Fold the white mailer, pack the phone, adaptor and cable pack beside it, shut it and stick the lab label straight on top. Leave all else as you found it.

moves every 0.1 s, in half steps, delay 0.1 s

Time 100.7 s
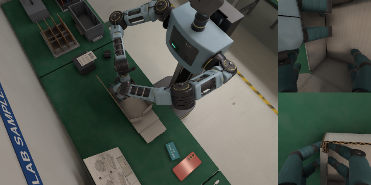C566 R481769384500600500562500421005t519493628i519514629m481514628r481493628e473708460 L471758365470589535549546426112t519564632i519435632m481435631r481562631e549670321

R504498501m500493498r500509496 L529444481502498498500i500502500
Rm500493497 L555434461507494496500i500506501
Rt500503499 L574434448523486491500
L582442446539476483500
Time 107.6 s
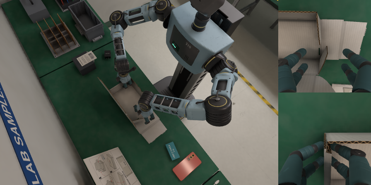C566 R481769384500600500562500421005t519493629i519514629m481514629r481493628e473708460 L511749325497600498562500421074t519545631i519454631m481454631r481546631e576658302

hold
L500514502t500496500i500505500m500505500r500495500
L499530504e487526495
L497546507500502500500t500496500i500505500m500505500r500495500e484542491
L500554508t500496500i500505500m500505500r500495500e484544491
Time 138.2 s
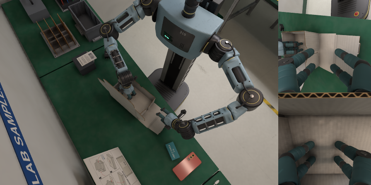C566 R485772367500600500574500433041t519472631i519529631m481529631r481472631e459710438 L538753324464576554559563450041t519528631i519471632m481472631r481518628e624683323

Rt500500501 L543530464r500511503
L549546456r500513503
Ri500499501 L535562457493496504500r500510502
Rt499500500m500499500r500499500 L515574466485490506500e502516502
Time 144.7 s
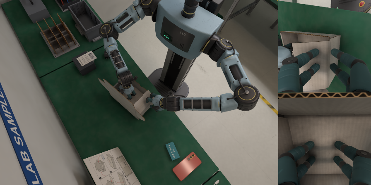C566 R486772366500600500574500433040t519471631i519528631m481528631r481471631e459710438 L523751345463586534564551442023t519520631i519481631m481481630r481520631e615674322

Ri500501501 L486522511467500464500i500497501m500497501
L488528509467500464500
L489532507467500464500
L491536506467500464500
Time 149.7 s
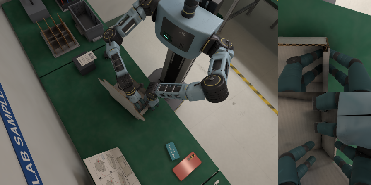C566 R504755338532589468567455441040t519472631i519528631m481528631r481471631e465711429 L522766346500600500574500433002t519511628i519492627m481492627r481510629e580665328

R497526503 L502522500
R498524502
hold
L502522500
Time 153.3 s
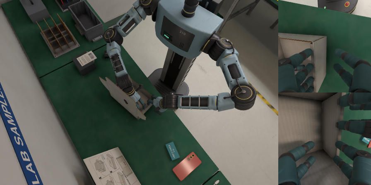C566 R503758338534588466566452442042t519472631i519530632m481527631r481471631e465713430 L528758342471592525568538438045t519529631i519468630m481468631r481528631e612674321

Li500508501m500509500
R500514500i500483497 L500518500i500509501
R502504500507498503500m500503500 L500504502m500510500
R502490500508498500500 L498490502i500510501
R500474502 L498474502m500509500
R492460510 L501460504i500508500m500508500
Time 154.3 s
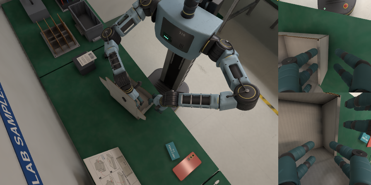C566 R500751341534589469566455440032t519472631i519520630m481529631r481471631e462710432 L528750342473594523570535437035t519529631i519478632m481477631r481528631e614671322

R443468618521498522500 L508432517462500457500i500496500
R444468624524498523500e458464567 L508438517462500457500i500498500
R446468625524500525500e462462568 L507458513472500469500
R446468625524500525500e467460569 L506478507
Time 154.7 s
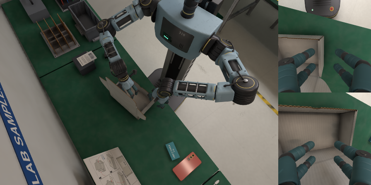C566 R491745358524594478570467437040t519472631i519528631m481528631r481471631e455706443 L530739343493600506574510433040t519529631i519472631m481472631r481528631e605659325

R448470625524500525500
R448470625526500525500
R448470625526500525500
R452472614523500521500
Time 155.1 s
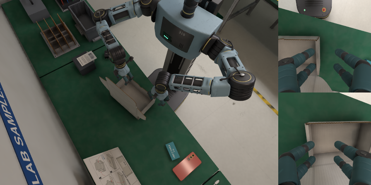C566 R481740379510599489574486434040t519472631i519528631m481528631r481471631e449700455 L530736344500600500574500433041t519529631i519472631m481472631r481528631e601655327

R467480579
R483490541510500508500
hold
hold
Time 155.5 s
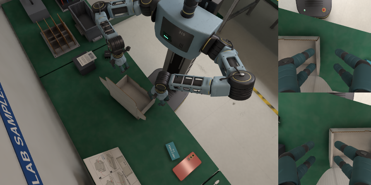C566 R475736394501600498574499433040t519472631i519528631m481528631r481471631e448696465 L530736344500600500574500433041t519529631i519472631m481472631r481528631e601655327

hold
hold
hold
hold
L505500503
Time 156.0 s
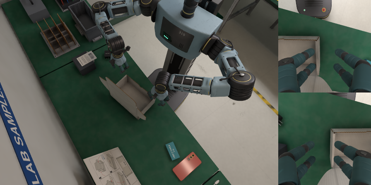C566 R475736394500600500574500433040t519472631i519528631m481528631r481471631e448696464 L530736344500600500574500433041t519529631i519472631m481472631r481528631e600655327

hold
hold
hold
hold
B501502500
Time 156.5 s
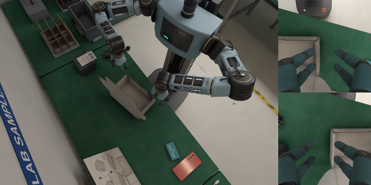C566 R475736394500600500574500433040t519472631i519528631m481528631r481471631e448696464 L531736344500600500574500433041t519529631i519472631m481472631r481528631e601655327

B505512498
B511526496
L506502492 B516536495
B517538495
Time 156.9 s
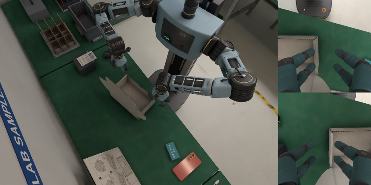C566 R476736391500600499574499432040t519472631i519528631m481528631r481471631e451696459 L532736341500600499574499433041t519529631i519472631m481472631r481528631e603655321

B513531496
B507517498
L496494517498500498500
hold
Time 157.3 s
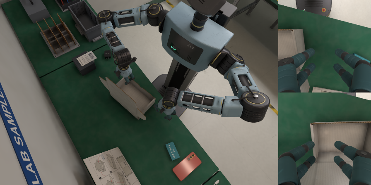C566 R483736376499600501573501432040t519472631i519528631m481528631r481471631e457696448 L539737325499600501573501432041t519529631i519472631m481472631r481528631e608655308

L497498507
hold
hold
hold
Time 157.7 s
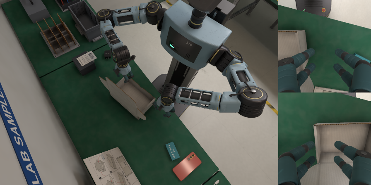C566 R482736379500600500573500432040t519472631i519528631m481528631r481471631e457696449 L537736328500600500573499432041t519529631i519472631m481472631r481528631e607655309

R503498503
hold
hold
hold
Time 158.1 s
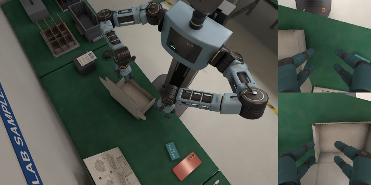C566 R482736378500600500573500432040t519472631i519528631m481528631r481471631e457696449 L538736327500600500573500432041t519529631i519472631m481472631r481528631e607655309

hold
R483502541500512500500t500492500i500509500m500508500r500492500 L521502465500502500500t500508500i500491500m500491500r500509500
R461506581500526500500t500486500i500515500m500514500r500486500 L541506427500506500500t500520500i500480500m500479500r500521500
R443510611500536500500i500513500 L555508401500508500500t500522500i500477500m500477500r500523500
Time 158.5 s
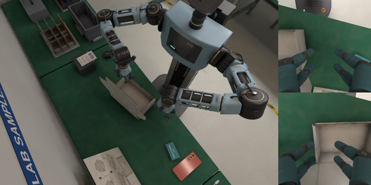C566 R482736379500600500572500431043t519470631i519529631m481529631r481470631e457696450 L538737326500600500573500432044t519530631i519470631m481470631r481529631e608655308

R439510621500538500500 L561508392500508500500e579548486
R438510623500538500500 L562510387500508500500e578548490
R438510623502540500500 L562510385498508500500e568556493
R438512625502540500500 L564510385e561548498
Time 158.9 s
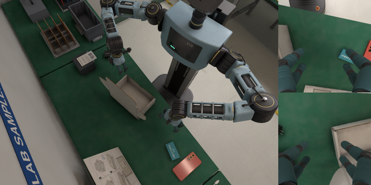C566 R472738398500600499556499417067t519458631i519542631m481541631r481458631e460691474 L547738309500600501570501428086t519552631i519449631m481449632r481551631e621662306

R438510625502540500500 L564510385498506498500
R438510625502538502500 L564510385498508498500
R438510623502540502500 L564510385498508498500
R438510623502540502500 L564510387498508498500
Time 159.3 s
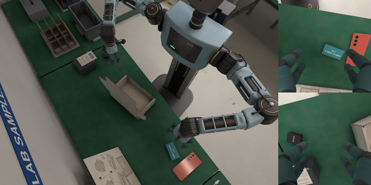C566 R461740418500600499536499407068t519458631i519542631m481542631r481458631e473681495 L557739289499600501567501426088t519552631i519448631m481448631r481552631e630669306

R439514621502538500500e575460557 L562510385498508498500
R448532606502534500500 L562510385498508500500
R458550585500526500500 L559516390498508500500
R474544555502516502500 L549540411
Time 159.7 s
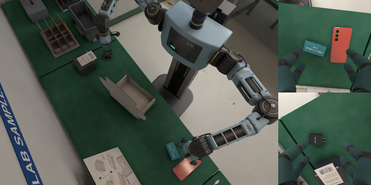C566 R451743438500600500515499401068t519458631i519542631m481542631r481458631e485673505 L567741270500600501563501423088t519552631i519448631m481448631r481552631e633672306

R486526530502508502500 L536566434498504498500
L520560463
R501502504 L511536483
hold
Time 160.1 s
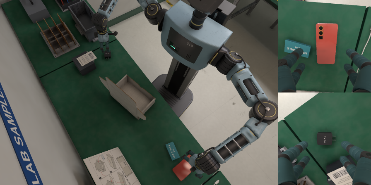C566 R448749445500600500508500400068t519458631i519542631m481542631r481458631e488672506 L573749258500600501561501421088t519552631i519448631m481448631r481552631e631676305

hold
hold
hold
hold
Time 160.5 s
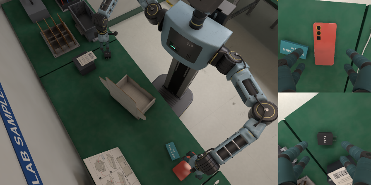C566 R448749445500600501508500400068t519458631i519542631m481542631r481458631e488672506 L574751257500600500561500421088t519552631i519448631m481448631r481552631e630676305

hold
R502498498 L500498500
hold
hold
R502500500
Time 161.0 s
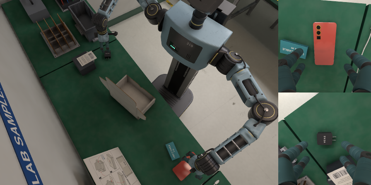C566 R448749444500600501508501400068t519458631i519542631m481542631r481458631e487672506 L574751257500600500561500421088t519552631i519448631m481448631r481552631e630676305

hold
hold
L502538502
L502576502
L502602502
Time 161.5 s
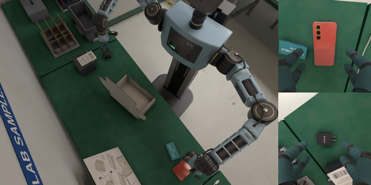C566 R448749444500600500508500400068t519458631i519542631m481542631r481458631e487672506 L574754257500600500561500421088t519552631i519448631m481448631r481552631e630677305

L502602500
L502586502
L502564502
L503538503
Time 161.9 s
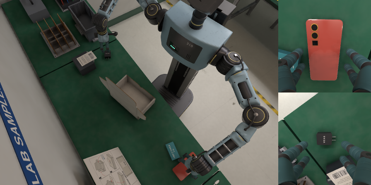C566 R448749444500600501508501400068t519458631i519542631m481542631r481458631e487672506 L574770257501600501561500421088t519552631i519448631m481448631r481552631e626683303

L502518502
hold
hold
hold
Lt500488500i500511500m500511500r500488500
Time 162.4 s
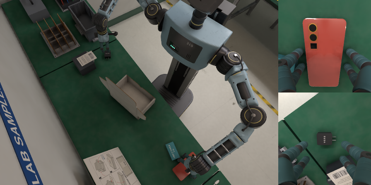C566 R448749444500600500508500400068t519458631i519542631m481542631r481458631e487672506 L574773257500600500561500421088t519552631i519448631m481448631r481552631e625684303

hold
Li500511500m500511500
Lt499500500i500499500m500499500r500495500
Lt500494500i500509500m500509500r500491500
Lt500480498i500529497m500529497r500471496
Lt500468494i500548488m500548488r500454488
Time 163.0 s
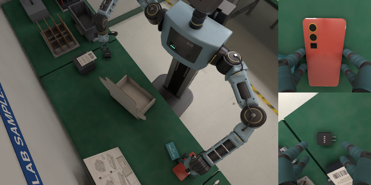C566 R448749444500600500508500400068t519458631i519542631m481542631r481458631e487672506 L574773257500600500561500421073t518543631i519454631m481454631r481543631e625684303

Lt500465491i500553483m500552484r500450483
L502496502t500468493i500550486m500550486r500453486
L502482502t500471495i500545489m500545489r500458489
L500450502t500475496i500541491m500541491r500462491
L500410502t500477497i500538493m500538493r500465493
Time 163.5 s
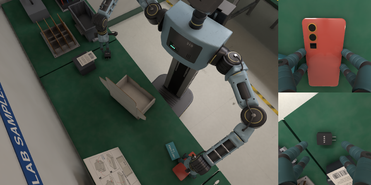C566 R448749444500600501508501400068t519458631i519542631m481542631r481458631e487672506 L574773257500600500561500421070t519541631i519455631m481455631r481541631e625684303

L499380504500502500500t500478497i500536494m500536494r500467494
L498366509t500479497i500535494m500535494r500468494
L490376529500510500500
L477400561500520500500r500468494
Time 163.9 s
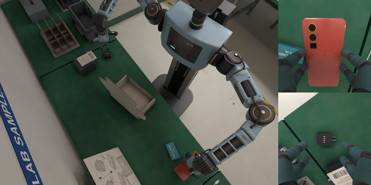C566 R448749444500600501508501400068t519458631i519542631m481542631r481458631e487672506 L574756257500600500561500420070t519541631i519455631m481455631r481542631e630679305

L466432592502528500500
L454460613502536500500e514482507
L450482624502538500500e503482503
L449494628502542500500e494488499
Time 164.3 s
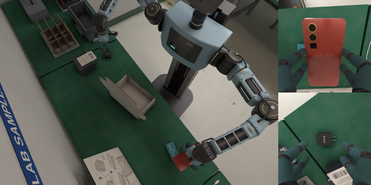C566 R448749444500600501508501400068t519458631i519542631m481542631r481458631e487672506 L568743270500600499549500413070t519542631i519455631m481455631r481542631e635675306

L450498630502542500500e487490497
L450498630502542500500e474490494
L448498631502542500500e465486492
L448498631502542502500e459484491
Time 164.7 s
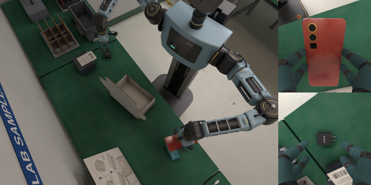C566 R448749444500600501508501400068t519458631i519542631m481542631r481458631e487672506 L560743290500600499528499404070t519542631i519455631m481455631r481542631e633673306

L446498631502542502500
L445498629502542502500
L438498625502542500500
L426498615502542500500
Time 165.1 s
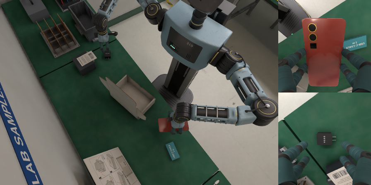C566 R448749444500600501508501400068t519458631i519542631m481542631r481458631e487672506 L551742312500600499504499400070t519542631i519455631m481455631r481542631e625670305

L411500604502542500500
L401498594502542502500e371486511
L393498588502542502500
L388498583502542502500
